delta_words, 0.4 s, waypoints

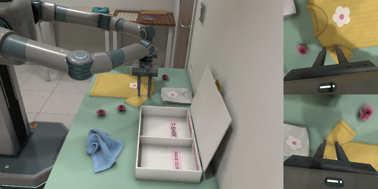R 37 699 1108, 0 100 0, -100 0 4, 39. L 48 701 1339, 0 100 0, -100 0 4, 40. Base. Camera 723, 2 54 84, 100 -4 0

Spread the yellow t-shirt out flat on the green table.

R down 3 L left 1 down 13 B500500500
